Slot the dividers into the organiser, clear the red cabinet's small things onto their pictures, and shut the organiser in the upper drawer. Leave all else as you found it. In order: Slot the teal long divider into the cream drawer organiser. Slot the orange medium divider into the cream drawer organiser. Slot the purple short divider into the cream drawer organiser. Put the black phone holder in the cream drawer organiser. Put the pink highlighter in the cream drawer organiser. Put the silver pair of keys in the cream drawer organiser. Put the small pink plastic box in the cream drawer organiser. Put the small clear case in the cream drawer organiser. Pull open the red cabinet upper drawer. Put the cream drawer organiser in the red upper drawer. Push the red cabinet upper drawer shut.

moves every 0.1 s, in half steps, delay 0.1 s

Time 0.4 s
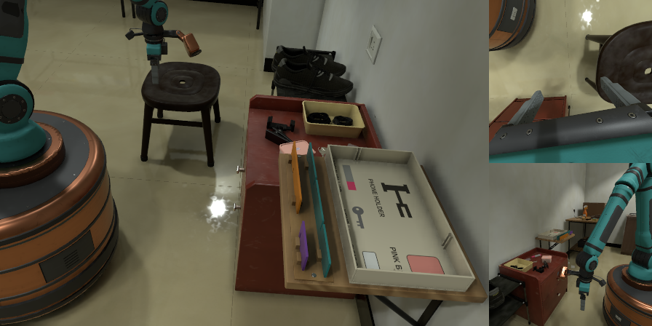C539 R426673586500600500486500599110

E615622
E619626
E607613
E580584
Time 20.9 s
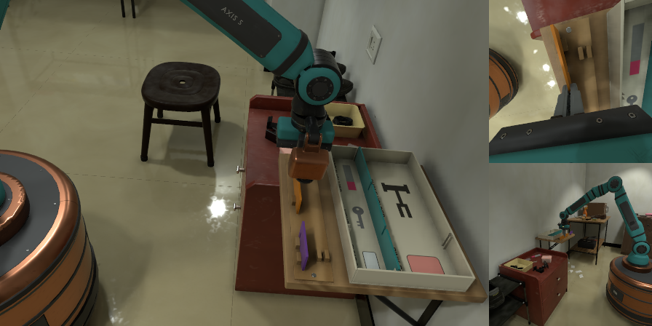C539 R536638418500600500600500498003

R500436500
R502420498500498500500
R512420490500486500500
R525434475500472500500
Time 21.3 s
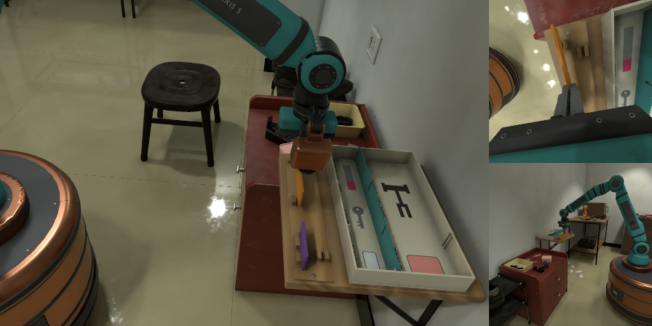C539 R536633418500600500600500498003

R544458460500454500500
R560480446500442500500
R569492437500432500500
R572496433500428500500
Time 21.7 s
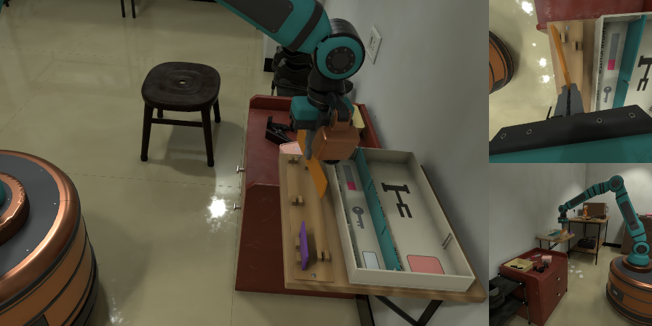C539 R542623412500600500598500519003

R575496433498424499500
R574496431499424497500
R574496431499424497500
R576498431501426498500
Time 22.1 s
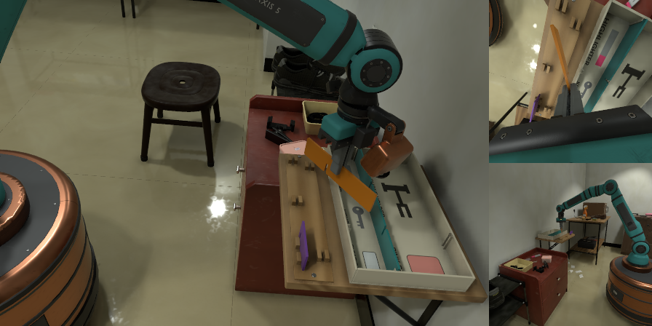C539 R554622402499600500582501558003

R575498430500426500500
R575498434500424500500
R574498432500424500500
R573498434499426498500
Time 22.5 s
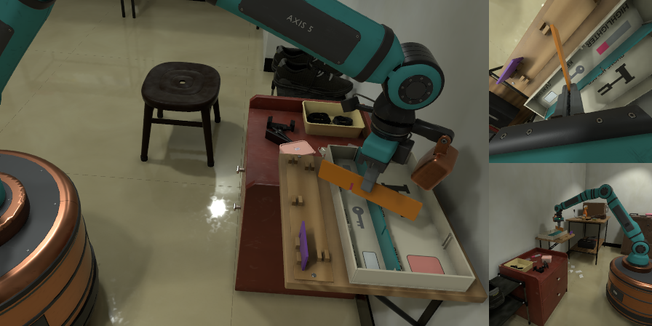C539 R567622390499600500551500586003

R567498439499434498500
R557502448499442498500
R539510463500458500500
R523518479500474500500
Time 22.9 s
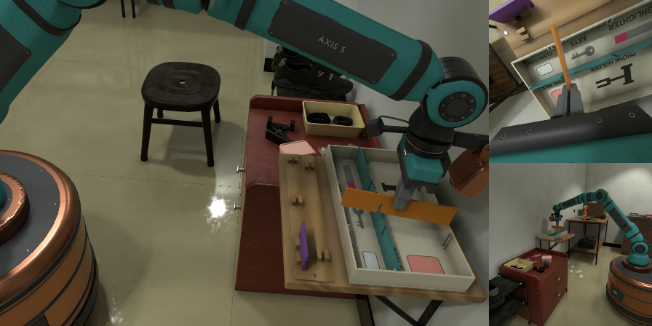C539 R578623380500600500514500599003

R511514489
R504508496
hold
hold
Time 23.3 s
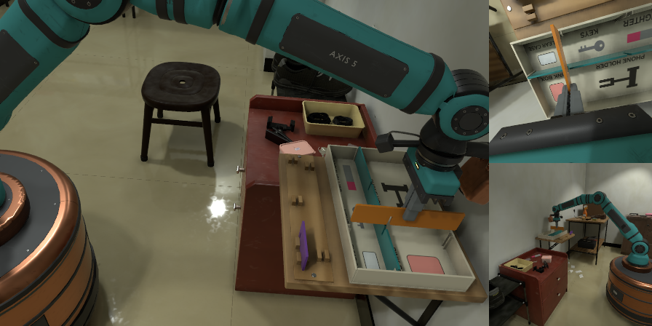C539 R581625377500600500503500600003

hold
hold
hold
R498496502
R498496504
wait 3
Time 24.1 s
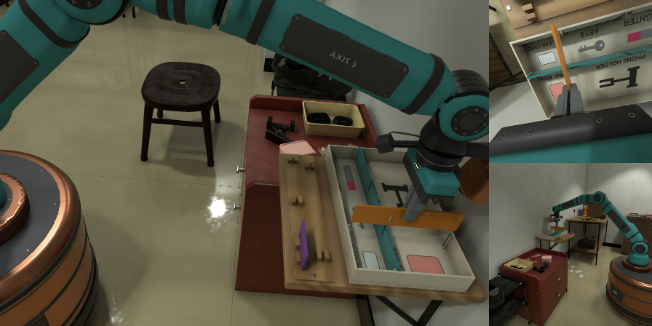C539 R582625377500600500503500600003

hold
R500502500500498500500
R500506500
R500510500
R498512500
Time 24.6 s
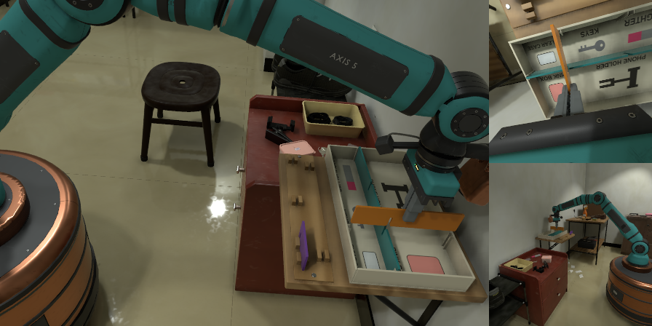C539 R582626377500600500502500600003

R498512500
R498512500
R498512500
R498512502
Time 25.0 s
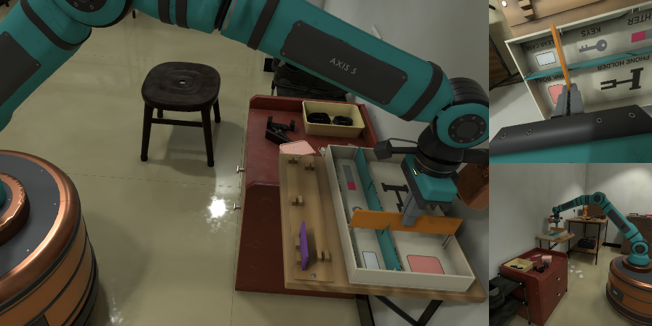C539 R582629377500600500502500600003

R498512502
R498512502
R498512500
R498510500
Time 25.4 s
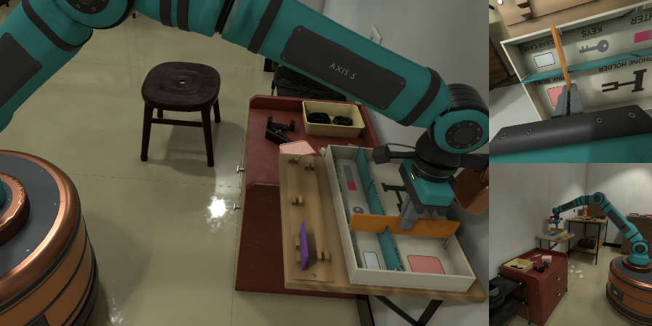C539 R582631377499600500502500600003

R498512500
R498512500
R498512500
R498512500
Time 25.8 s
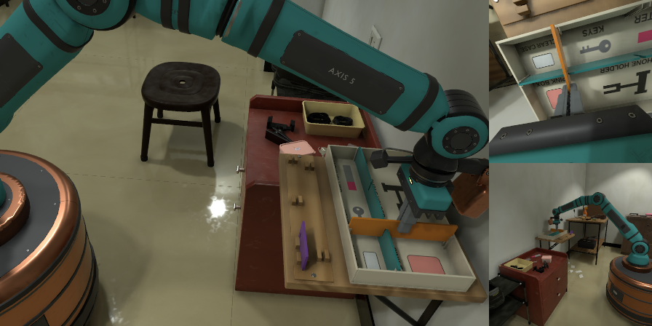C539 R582634377500600500502500600003

R498512500
R498512502
R500512502
R500512502
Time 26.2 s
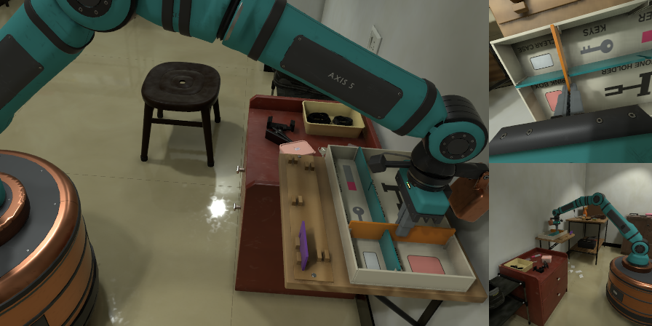C539 R582636377500600500502500600003

R498512500
R498512500
R498512500
R498512500
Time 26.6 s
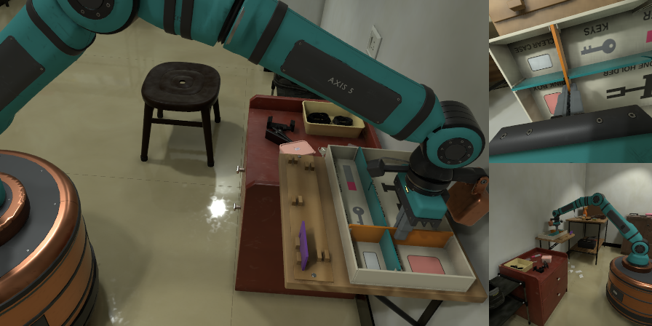C539 R582638377500600500502500600003

R498496502
hold
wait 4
R500498500500500500510
hold
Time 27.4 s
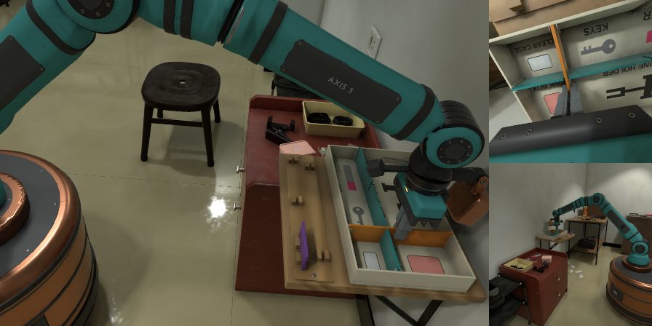C539 R582638377500600500502500600007

hold
R498496500
R498490502
R498474502
R498456502
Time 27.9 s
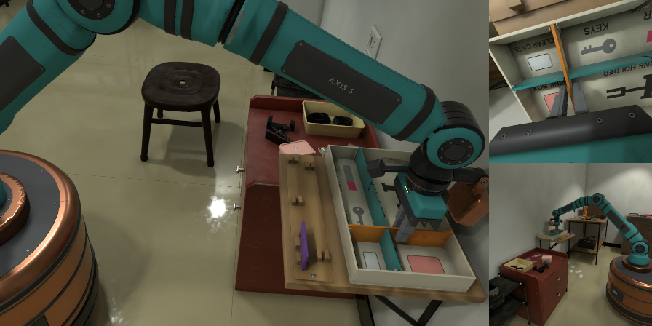C539 R582638377500600500502500600013

R498438500
R492432500500494498500
R480438496500482500500
R462452494500466500500
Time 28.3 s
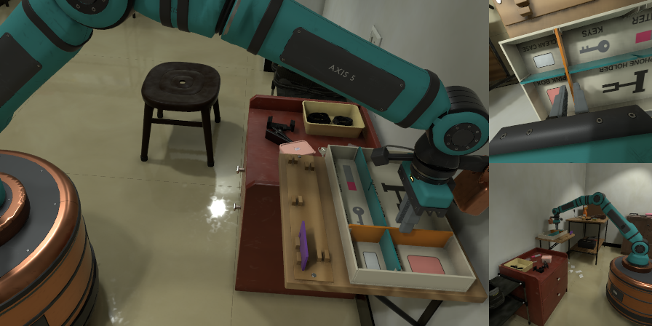C539 R581631377500600500501500600013

R444468491500448500500
R429482487500434500500
R419486485500424500500
R413490485500420500500
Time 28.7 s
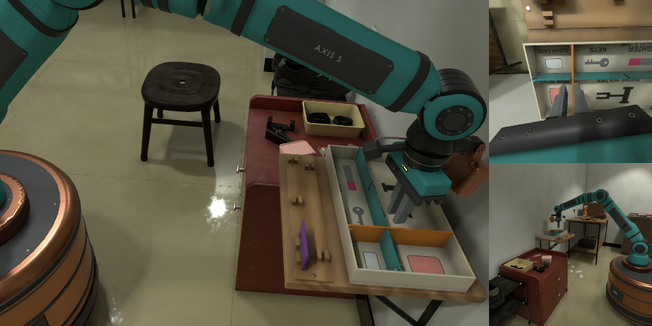C539 R574625376500600500476500597013

R412490485500418500500
R411488485500416500500
R412488485500416500500
R412490484500416500500
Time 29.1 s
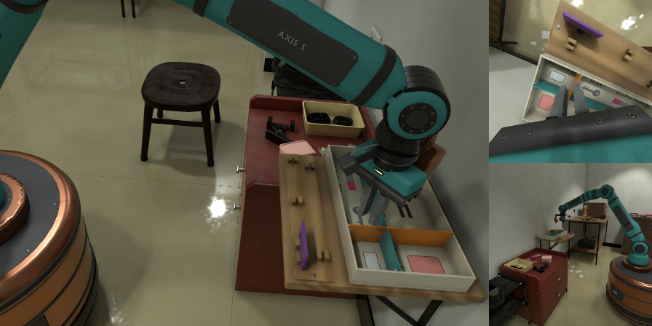C539 R560624373500600500436500577013

R411490484500418500500
R415490485500420500500
R424490488500428500500
R434496489498438501500
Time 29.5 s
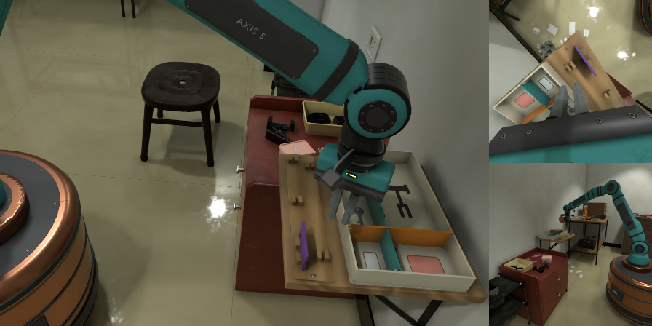C539 R546622370501600500408501539013

R445510490498448501500
R458522493500460502500
R473530498500476502500
R486528499500488502500
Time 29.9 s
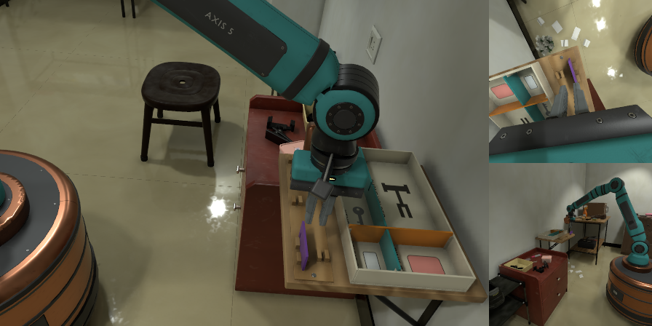C539 R537623368501600500400501508013

R494518500
hold
R498500502
R498498502
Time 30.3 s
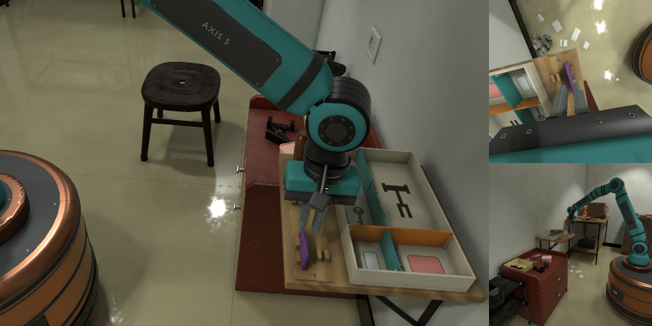C539 R535627368500600500400500503013

hold
hold
R498510502
R498526502
R498540502
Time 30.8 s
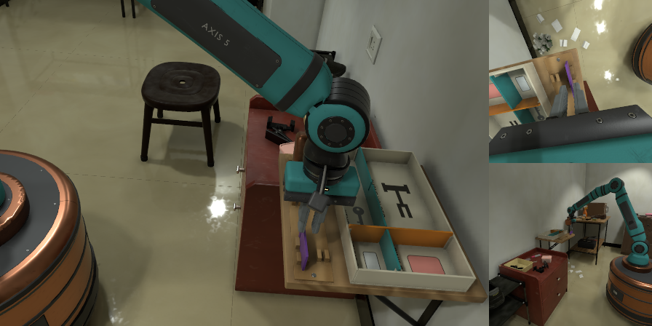C539 R535628368500600500400500503013

R498546502
R498542502
R498536502
R498524500
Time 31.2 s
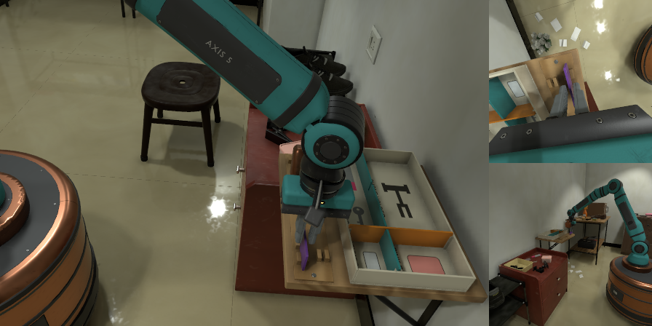C539 R535636368500600500400500503013

hold
hold
hold
R500498502500500498487
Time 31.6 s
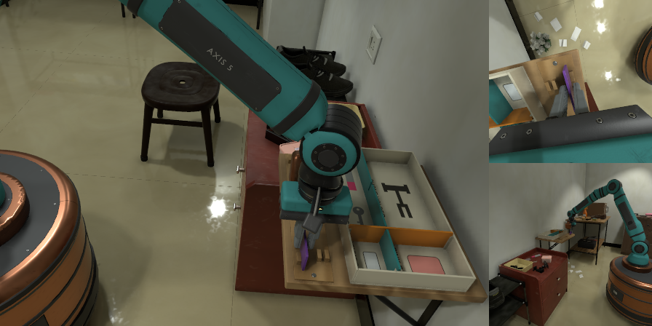C539 R535638368500600500400500503013

hold
hold
hold
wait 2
R498482502
